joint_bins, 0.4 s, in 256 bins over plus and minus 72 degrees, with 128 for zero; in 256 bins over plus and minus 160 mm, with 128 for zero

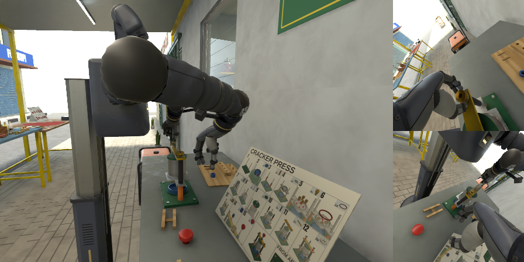R joints 104 82 -114 125 -58 70 100, 318 -267 252, 0 0 -100, -39 92 0, 43, tips 14 18 124, 24 76 126, 6 76 125, -10 40 66, -21 39 60. L joints 101 9 -111 134 108 -97 -141, 249 114 236, 0 0 -100, 14 -99 0, 30, tips 17 -25 124, 24 -70 126, 6 -70 126, -10 -41 56, -22 -41 52. Torso joints 842. Base. Camera 162 -871 466, 20 97 -17, 98 -20 1

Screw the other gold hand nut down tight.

128 128 128 128 128 128 128 114 128 128 128 128 128 128 128 128 128 128 128 128 128 128 128 127 151 127 117 150 148 167 116 127 132 128 128 124 128 128 125 127 128 129 133 129 129 130 127 128 128 128
